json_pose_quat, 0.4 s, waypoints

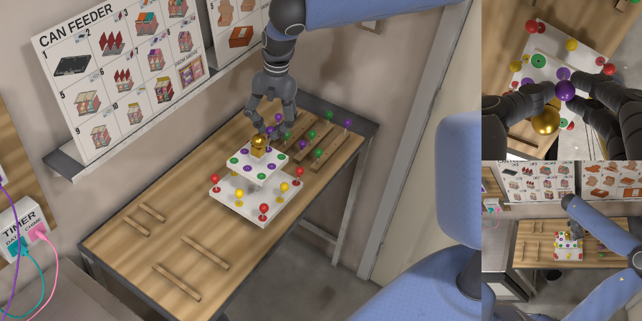R 714 -32 262, -1 5 -100, -59 -81 -3, 13, tips 0 -18 176, 15 19 178, -15 16 178. Base. Camera -127 400 1091, 65 -27 -71, -38 -93 1
{"arm": {"position": [0.714, -0.032, 0.262], "rotation": [0.020, -0.950, 0.310, 0.012], "gripper": 0.013, "thumb": [0.000, -0.018, 0.176], "index": [0.015, 0.019, 0.178], "middle": [-0.015, 0.016, 0.178]}, "base": [0.000, 0.000, 0.000]}

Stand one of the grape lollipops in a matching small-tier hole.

{"arm": {"position": [0.714, -0.032, 0.250], "gripper": 0.015, "thumb": [0.000, -0.019, 0.176], "index": [0.015, 0.021, 0.178], "middle": [-0.015, 0.018, 0.178]}}
